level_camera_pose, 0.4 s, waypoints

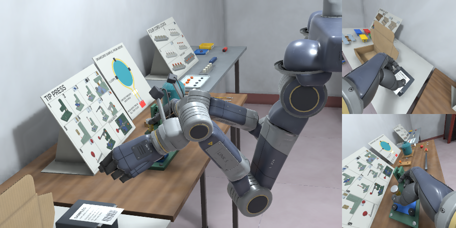R -86 561 1561, -80 53 27, 32 -1 95, 27, tips 15 18 124, 15 75 125, 6 44 74, -10 40 65, -21 39 58. L -170 503 1086, -54 61 57, 73 0 69, 19, tips 15 -23 125, 15 -71 125, 6 -44 74, -10 -40 66, -22 -39 60. Base. Camera 714, -2 33 94, 100 6 0
R478640640420553527532499595027t500500500i500500500m500500500r500500500l500500500 L457626522446561557573500569019t500500500i500500500m500500500r500500500l500500500 B500500500

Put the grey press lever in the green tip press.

R485636638420553527532499595027l500500501 Li500501500
